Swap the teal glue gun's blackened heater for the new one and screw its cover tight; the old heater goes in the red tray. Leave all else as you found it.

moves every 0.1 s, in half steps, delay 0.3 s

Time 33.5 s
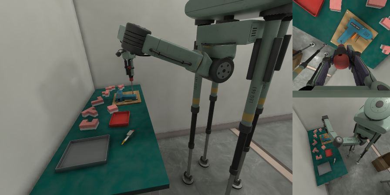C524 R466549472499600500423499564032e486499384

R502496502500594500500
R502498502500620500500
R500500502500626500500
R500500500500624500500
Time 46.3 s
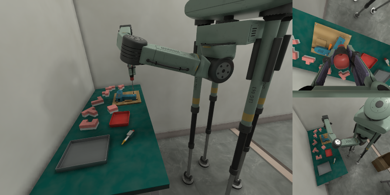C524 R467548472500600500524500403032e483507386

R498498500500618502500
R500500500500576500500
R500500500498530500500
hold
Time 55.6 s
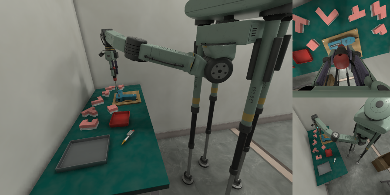C524 R435550485499600500507500600032e483509411

R500504498500374500500
R500502498500384498500
R500496500500426498500
R500490500500476498500
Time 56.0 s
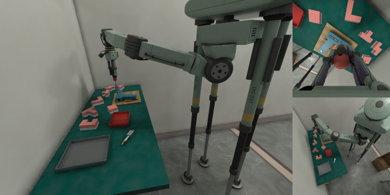C524 R435550485499600500426499568032e483507411

R500488500498544500500
R500492502498596500500
R500498502500620500500
R500500502500624500500
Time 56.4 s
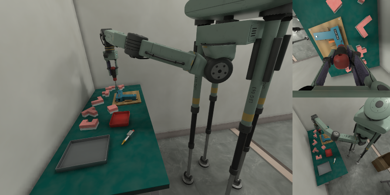C524 R435550485500600500402500520032e484505411

R500500500500624500500
R502500502500624500500
R500500502500624500500
R502500502500624500500
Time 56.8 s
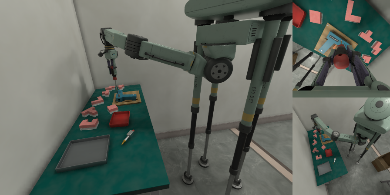C524 R435549485500600500444500583032e484506412

R502500500500624500500
R502500500500626500500
R500498500500626500500
R502500500500626500500
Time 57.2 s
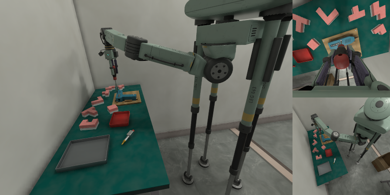C524 R435549485500600500529500596032e483508412

R502500498500626500500
R500500498500626500500
R500498500500626500500
R500500500500626500500
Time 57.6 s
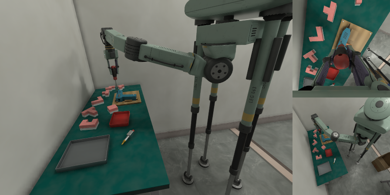C524 R435549485500600500596500527032e483510411

R500500498500624500500
R500500498500624500500
R500498498500626500500
R500500498498626500500
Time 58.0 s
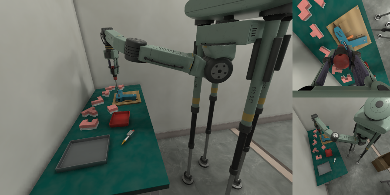C524 R435549485500600500587500450032e482510411

R500500498498628500500
R500500500500620500500
R498500500500574500500
R498500500500530500500
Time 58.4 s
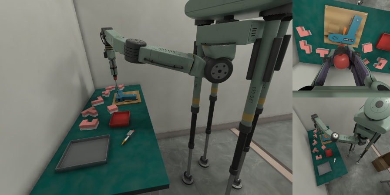C524 R435549485500600500516500401032e482511411

hold
hold
R500506500500500500500
R500512502500492500500
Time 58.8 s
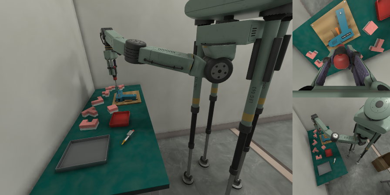C524 R435549485500600500461500408032e482512411

R500510502500452500500
R500504502500406500500
R502502500500380500500e498504500
R502502500500374500500
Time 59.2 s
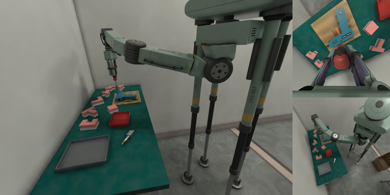C524 R435550485500600500462500407032e482512411

R500502500502374498500
R500502502502374498500
R500502502500374498500
R500502502500376500500
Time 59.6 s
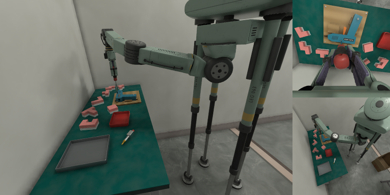C524 R435550485499600500546500411032e482512411

R500502502500372500500
R500502500500376500500
R500502500500372500500
R498502500502376500500
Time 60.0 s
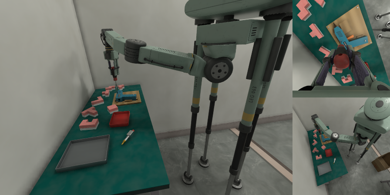C524 R435550485500600500596500471032e482511411

R498502500502372498500
R498502500500374498500
R500502502500378500500
R500504500500374500500
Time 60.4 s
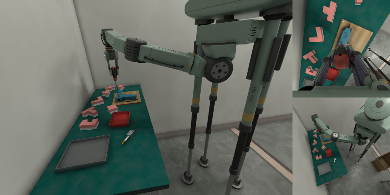C524 R435550485499600500583501556032e482510411

R500504500500374500500
R500504500502374500500
R500504500502376500500
R498504498502374500500
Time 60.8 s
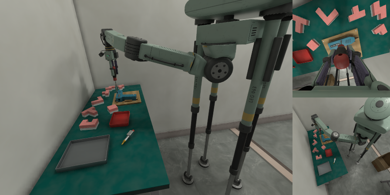C524 R435550485499600500508500600032e483508411

R498504498502376498500e498500502
R500502500500382498500
R500496500500424500500
R500490500500480500500
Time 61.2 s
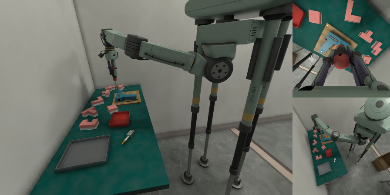C524 R435550485499600500420500560032e483507411

R500488500500544500500
R500492502500594500500
R500498502500620500500
R500500502500624500500
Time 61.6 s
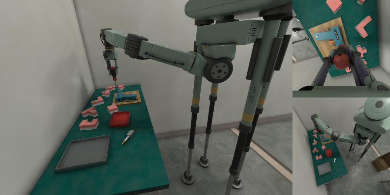C524 R435549485500600500403500524032e484506411

R500500500500624500500
R502500502500624500500
R502500502500624500500
R500500500500624500500
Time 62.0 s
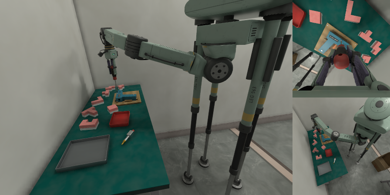C524 R435549485500600500444500583032e484507412

R500500500500624500500
R502500500500626500500
R502500500500628500500
R500500500500628500500
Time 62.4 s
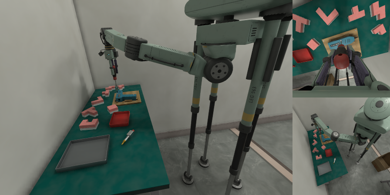C524 R435549485500600500539500592032e483509412

R500498500500626500500
R502498500500626500500
R502498498500624500500
R500500498500624500500
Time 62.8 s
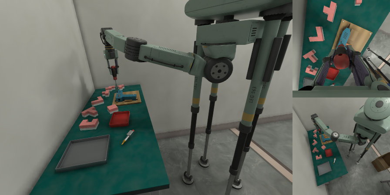C524 R435549485500600500593500537032e483510412

R500500498500626500500
R500500498500628500500
R500500498500626500500
R500500500500624500500
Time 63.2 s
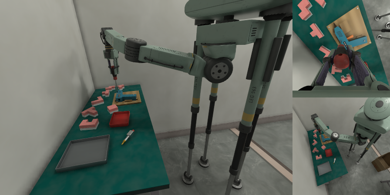C524 R435549485500600500587500451032e482511412

R500500500500626500500
R498500500500616500500
R498500500500578500500
hold
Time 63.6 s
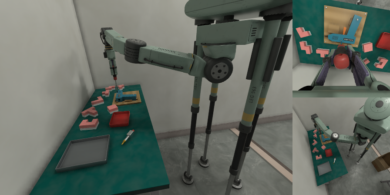C524 R435549485500600500505500400032e482512411

R502498500500504500500
hold
R500500500
R500506498
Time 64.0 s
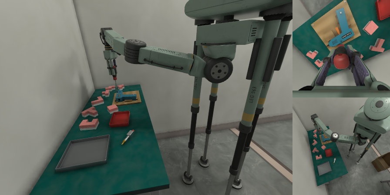C524 R435549485500600500461500408032e482512412

R500512498500492500500
R500510498500452500500
R502506500500406500500
R502502500500380500500e498502502
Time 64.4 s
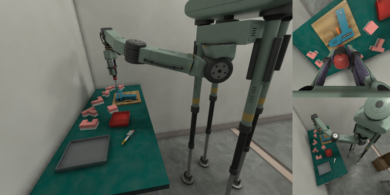C524 R435549485500600500461500408032e482512411

R500502500500376498500
R500502500500376498500
R500502502500374498500
R502502502500374500500
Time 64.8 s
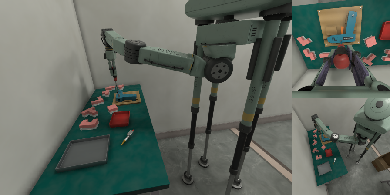C524 R435550485499600500516500401032e482512410

R500502500500376498500
R500502500500374498500
R500502500500376498500
R500502502498376498500
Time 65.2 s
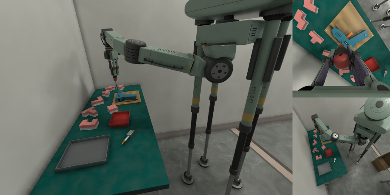C524 R435550485499600500586501449032e482512411

R500502500500374498500
R500502500500374498500
R500502500500376498500
R498504500500374498500e500502502
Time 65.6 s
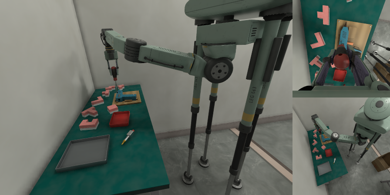C524 R435550485499600500593500536032e482510411

R500504500500376498500
R500504498500376500500
R500504498500374500500
R498504498500374498500
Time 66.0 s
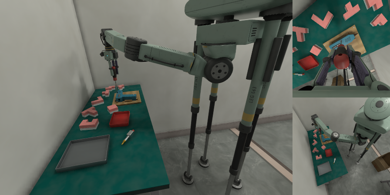C524 R435550485500600500529500596032e483509411

R498504498500372498500
R500504498500374500500
R500502498498382500500
R500496498498424498500
